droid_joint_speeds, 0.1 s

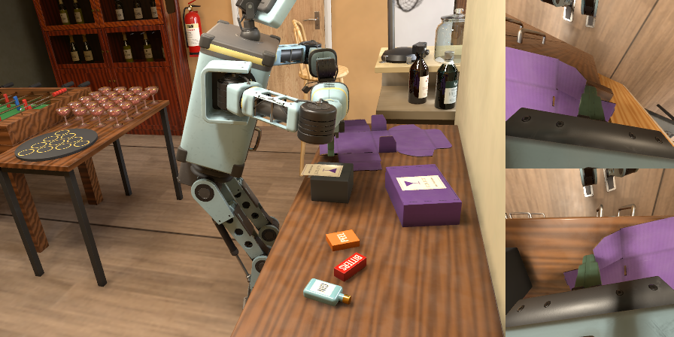R joints 103 46 -92 133 82 -88 86, 343 -167 42, -1 0 -100, 0 100 0, 0. L joints 100 49 -88 133 81 -90 84, 344 178 41, 0 -1 -100, 0 100 -1, 0. Torso joints 457. Base. Camera 289 -1592 675, -14 89 -43, 99 11 -10

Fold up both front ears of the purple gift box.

[-0.10, 0.11, -0.09, -0.01, -0.21, 0.10, -0.10, 1.00, 0.14, 0.15, -0.32, -0.01, -0.13, 0.25, -0.11, 1.00, -0.018, 0.000, 0.000, 0.00]
